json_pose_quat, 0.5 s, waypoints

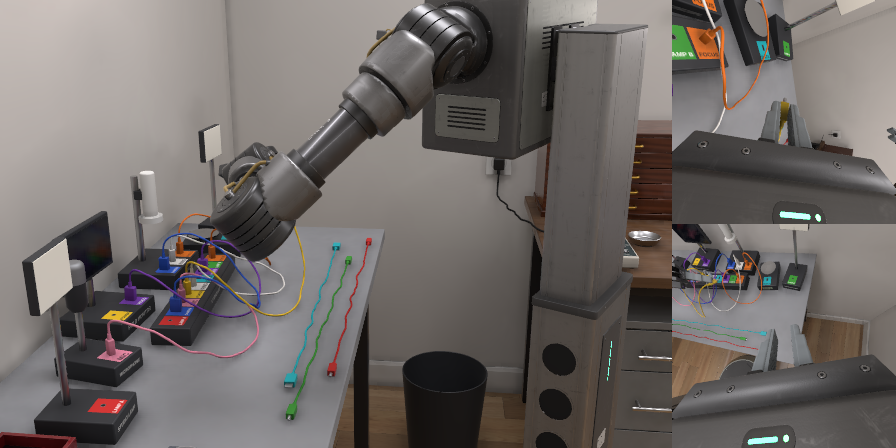R 539 -271 344, 46 54 -71, 77 -64 0, 20. L 541 134 178, 61 -61 -51, -7 -68 73, 12. Base. Camera -517 1302 625, 57 -76 -31, -81 -59 -2
{"right": {"position": [0.539, -0.271, 0.344], "rotation": [0.161, -0.837, -0.391, -0.347], "gripper": 0.020}, "left": {"position": [0.541, 0.134, 0.178], "rotation": [0.389, 0.862, 0.100, 0.309], "gripper": 0.012}, "base": [0.000, 0.000, 0.000]}

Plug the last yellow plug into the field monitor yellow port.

{"left": {"position": [0.551, 0.233, 0.203], "rotation": [0.443, 0.753, 0.444, 0.200], "gripper": 0.000}}
